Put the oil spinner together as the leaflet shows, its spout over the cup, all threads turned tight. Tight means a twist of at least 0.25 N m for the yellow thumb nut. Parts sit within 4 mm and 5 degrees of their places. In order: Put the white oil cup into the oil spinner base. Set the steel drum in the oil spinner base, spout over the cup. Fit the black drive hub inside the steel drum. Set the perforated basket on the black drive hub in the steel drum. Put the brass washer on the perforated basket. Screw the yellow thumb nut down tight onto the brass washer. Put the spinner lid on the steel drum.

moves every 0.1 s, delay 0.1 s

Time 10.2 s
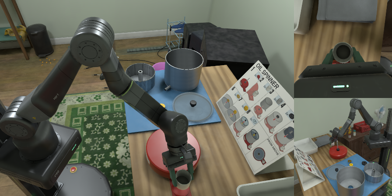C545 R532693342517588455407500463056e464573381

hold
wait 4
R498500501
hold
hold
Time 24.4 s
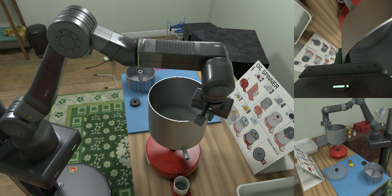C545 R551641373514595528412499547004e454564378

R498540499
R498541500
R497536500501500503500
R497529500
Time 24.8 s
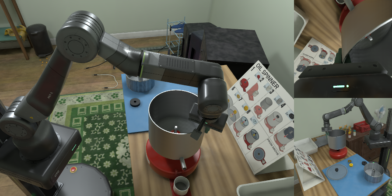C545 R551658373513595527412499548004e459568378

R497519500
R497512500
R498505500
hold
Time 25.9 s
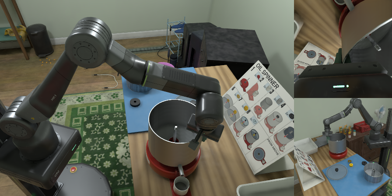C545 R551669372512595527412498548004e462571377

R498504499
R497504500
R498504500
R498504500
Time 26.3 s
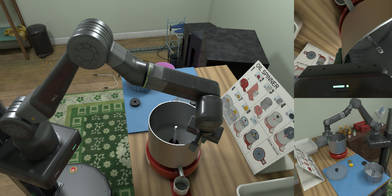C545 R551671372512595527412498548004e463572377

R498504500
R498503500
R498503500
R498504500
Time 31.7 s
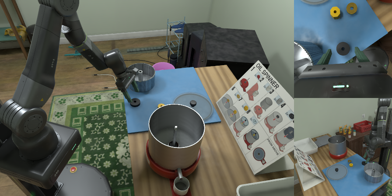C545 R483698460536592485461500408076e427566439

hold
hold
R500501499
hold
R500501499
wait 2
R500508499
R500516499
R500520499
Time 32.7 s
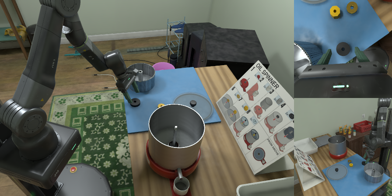C545 R483700460536592485461500408076e428567440

R500521499
R500518499
R499513498
R499507498
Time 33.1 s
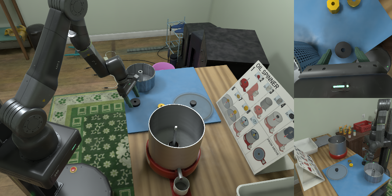C545 R483708460535592485461500408076e432572444

hold
hold
R499500500500500500460
R499500500500500500460
R500501499500500500460
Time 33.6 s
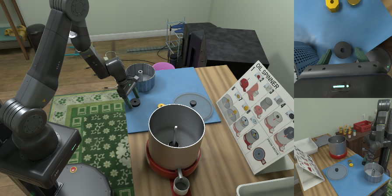C545 R483709460535592485461500408076e433573445

hold
R500501499500500500460
R499501499500500500490
R499501499500500500490
R500501499500500500490
hold
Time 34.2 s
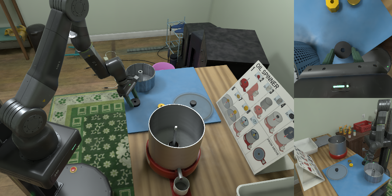C545 R483709460535592485461500408054e433573445

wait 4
R499492499
R500481499
R501468497
R503459493500501499500
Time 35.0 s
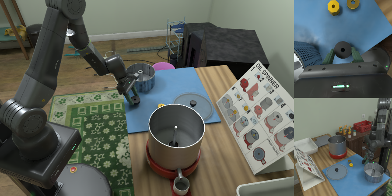C545 R483701460535592485461500408054e429568440

R507456484500503499500
R512458476500504500500
R516461472500505500500
R517463470500506500500
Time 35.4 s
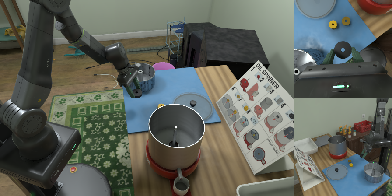C545 R487684452535592484457500410054e424559430

R517463469500505500500
R517463469499505500500
R517464468499506500500
R517466466500506500500
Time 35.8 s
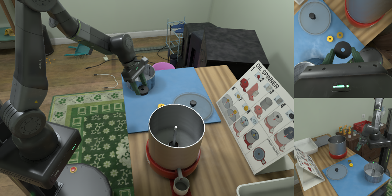C545 R495667439533592481450500413054e420551416

R519468464500505499500
R520472462499505499500
R522477460499506500500
R523481458500506500500
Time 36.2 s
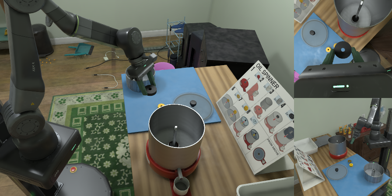C545 R505653421531592478442500419054e418547403

R523486456500506500500
R524491455499506499500
R525496455499506499500
R524500455500505500500
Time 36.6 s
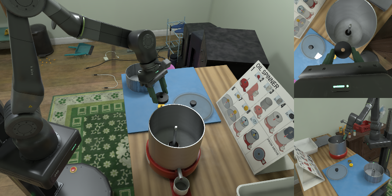C545 R515648404530592475436500424054e420547399

R523504456500505500500
R522509459499505499500
R516517469499503499500
R509523481500502500500
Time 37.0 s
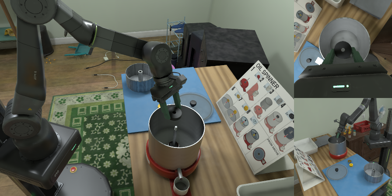C545 R525651385528592473430500429054e429550395

R503522492
R500516498
R498508500
hold
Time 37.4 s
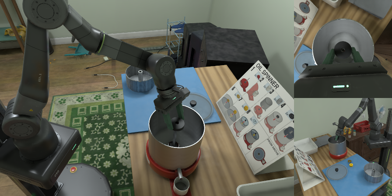C545 R527659382527592473429500429054e436553394

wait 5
R498500500
hold
hold
hold
hold
R498501500
R498502500
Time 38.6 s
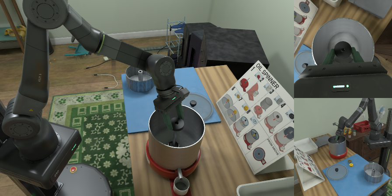C545 R527659382527592473429500429054e436553394

R499504500
R499505499
R499505499
R498505499
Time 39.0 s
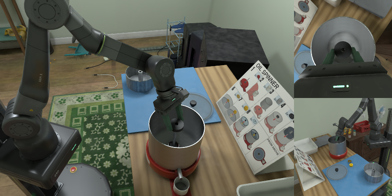C545 R527661382527592473429500429054e436553395

R498505500
R499505500
R499505500
R499505499
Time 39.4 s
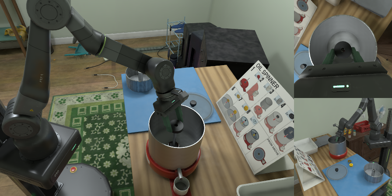C545 R527663382527592473429500429054e438554395

R499505499
R499505500
R499505500
R498505500
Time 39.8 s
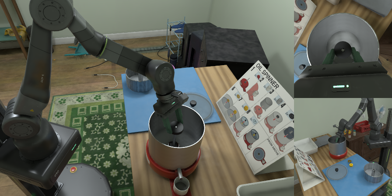C545 R527665382527592473429500429054e439555395

R498505499
R499504499
hold
hold
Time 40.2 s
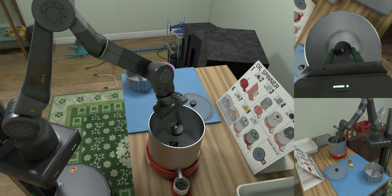C545 R527667382527592473429500429054e440555395

hold
R498508500
R498517500
R499527500
R499533499
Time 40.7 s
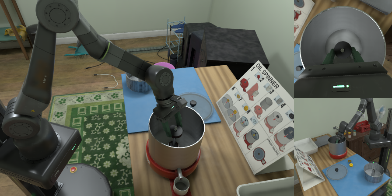C545 R526672382527592473429500429054e442556396

R499535499
R499532500
R498524500
R498517499
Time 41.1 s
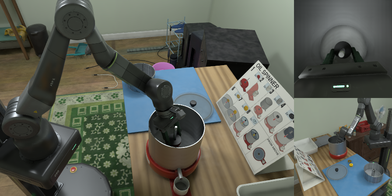C545 R527686382527592473429500429054e451562398

R499513499
R499510499
R498506500
hold
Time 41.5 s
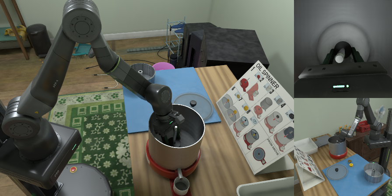C545 R527691382527592473429500429054e454565398

R499500499
R499500499
R499500499500500500512
hold
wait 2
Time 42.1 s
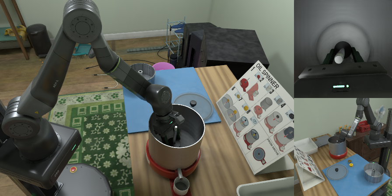C545 R527691382527592473429500429054e455566398

hold
hold
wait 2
R499491500
R499479500
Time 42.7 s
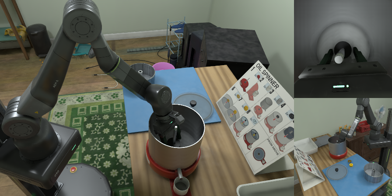C545 R527691382527592473429500429066e455566398

R498466500
R499456499
R499451499
R499450500
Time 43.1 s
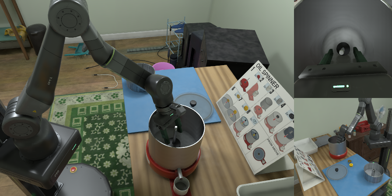C545 R527677382527592473429500429066e446559397

R498451501
R498455505499499500484
R494469517499497499500
R490484530499494499500
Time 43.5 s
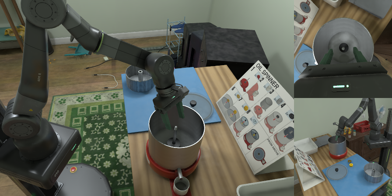C545 R526656383527592473430500429066e434552394

R487496541499491498500
R486502548499490498500
R485505552499490498500
R484506552499490498500
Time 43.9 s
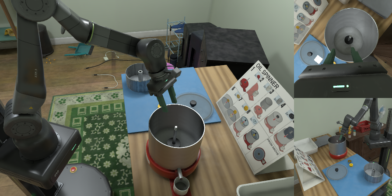C545 R521652400533591474439500421050e427550399

R484506551499489498500
R485507551499489498500
R485508551500489498500
R485510551500489499500
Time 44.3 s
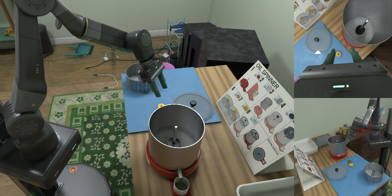C545 R515654424540589478452500412050e423550407

R485511550500490498500
R485513550500490498500
R485514549499489498500
R485515549500489498500
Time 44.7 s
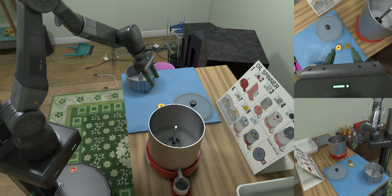C545 R508659446545588484467500406050e422552416

R485517549500489498500
R486518549500489498500
R486519549501489498500
R485520548501490498500
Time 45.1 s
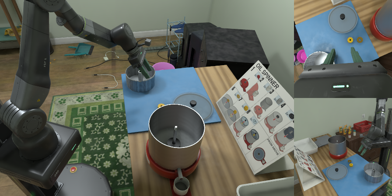C545 R501667472551586492485500401050e422558430

R485520548500490497500
R486520547500489497500
R488518542501490498500
R490515535501492499500
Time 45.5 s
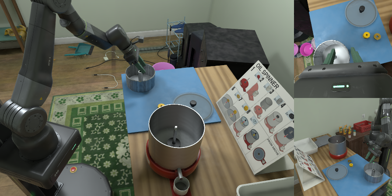C545 R495675490554584499499499400050e421564440

R492511524500495499500
R495507515500496499500
R498503507
hold
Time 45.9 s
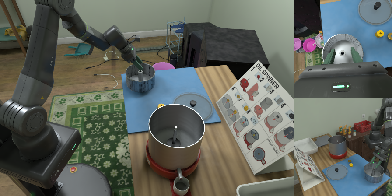C545 R492680502556583504508499400050e421569447

hold
hold
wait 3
R500501498
hold
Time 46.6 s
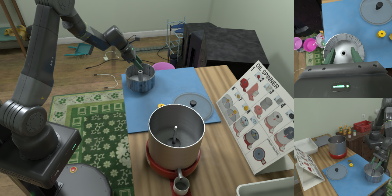C545 R492680503556583504508500400050e421569447

hold
hold
R500507499
R501514498
R501522498
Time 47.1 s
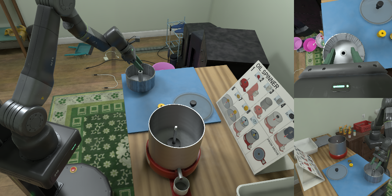C545 R492682503556583504508500400050e421569447

R500526499
R500524499
R500519499
R499514499
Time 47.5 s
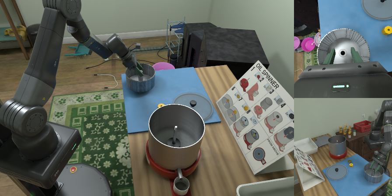C545 R493692503556583504508499400050e424574452

R499511498
R500506499
hold
hold
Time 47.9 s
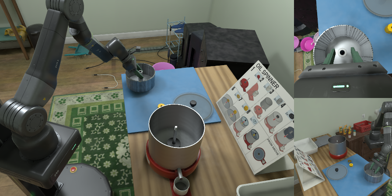C545 R492695503556583504508499400050e426577453

R500501499501500500460
R500501499501500500460
R500500499500500500460
R499500499
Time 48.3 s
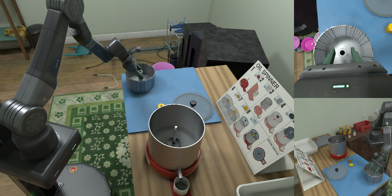C545 R493695503555583505508500400050e426577453

R499500499500500500460
R500501498500500500474
hold
R500501499
hold
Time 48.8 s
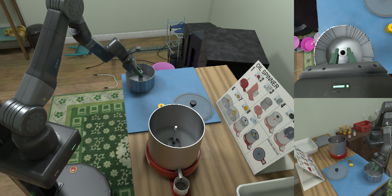C545 R492695503556583505508500400025e426577453

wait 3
R500491499
R500479498
R501464494500501500500
R502455488500502500500
